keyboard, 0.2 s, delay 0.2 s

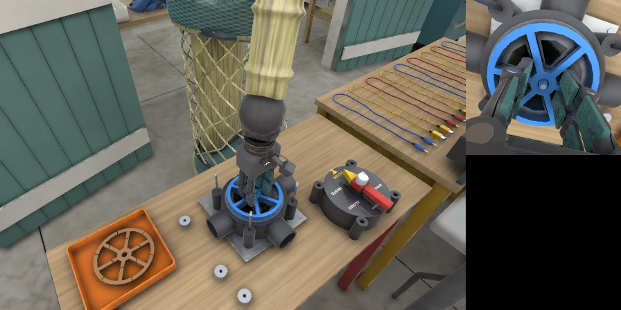R 53 547 424, 0 100 0, -81 -1 -58, 37. Camera 645, 0 71 70, 100 0 0

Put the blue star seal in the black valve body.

> r2 s1 x6
